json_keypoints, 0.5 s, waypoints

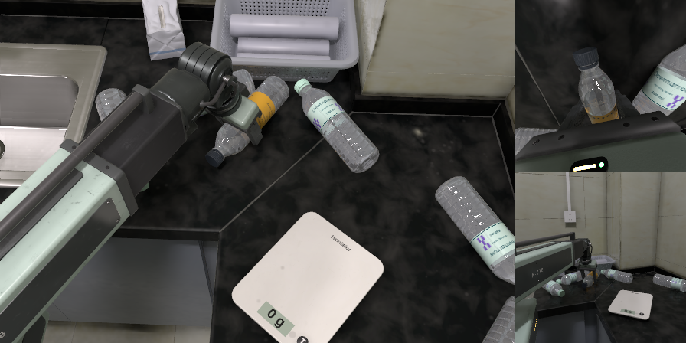R 415 611 23, 19 29 -94, -84 54 0, 58. Camera 463 -6 820, -2 55 -84, 100 4 1
{"arm": {"points": [392.7, 576.8, 135.7, 447.9, 590.2, 23.0, 382.0, 632.0, 22.7]}}

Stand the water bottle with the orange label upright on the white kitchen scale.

{"arm": {"points": [393.4, 578.2, 151.8, 444.1, 593.6, 38.9, 386.6, 630.1, 38.7]}}
